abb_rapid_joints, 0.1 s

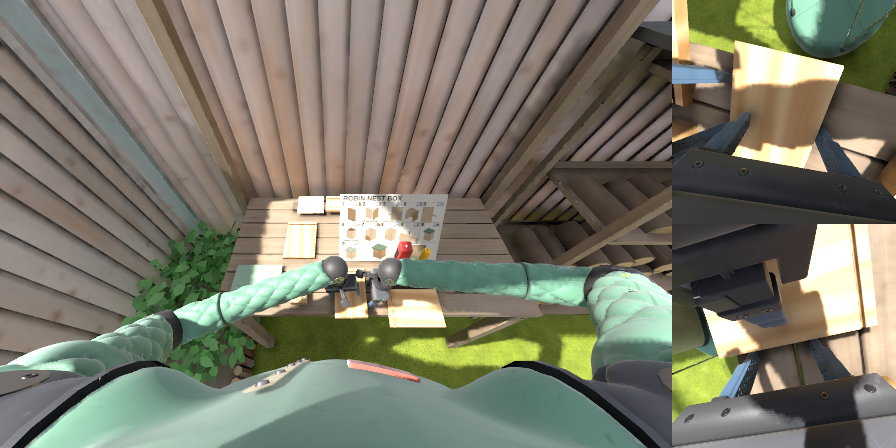R joints 41 50 -92 118 45 -60 -15, 455 -132 777, 0 23 -97, 100 1 0, 70. L joints 22 29 -68 113 34 -83 71, 457 -38 787, 0 -20 -98, -1 98 -20, 90. Torso joints 891. Base. Head 0 52. Camera 136 -3 1643, 61 0 -79, 0 -100 0
T_ROB_R: MoveAbsJ [41.0,49.6,-91.6,118.3,45.4,-60.2,-15.4], vmax, fine, tool0;
T_ROB_R: g_MoveTo 70.1;
T_ROB_L: MoveAbsJ [21.8,28.5,-68.5,113.5,34.3,-83.0,70.9], vmax, fine, tool0;
T_ROB_L: g_MoveTo 89.5;
Set_torso [891.2];
Set_base [0.0,0.0,0.0];
Set_head [0.0,51.9];

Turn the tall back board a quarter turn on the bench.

T_ROB_R: MoveAbsJ [41.5,49.6,-91.1,119.8,46.0,-60.4,-14.9], vmax, fine, tool0;
T_ROB_L: MoveAbsJ [22.1,28.2,-67.9,114.9,35.0,-83.3,71.3], vmax, fine, tool0;
T_ROB_L: g_MoveTo 85.1;
Set_torso [892.1];
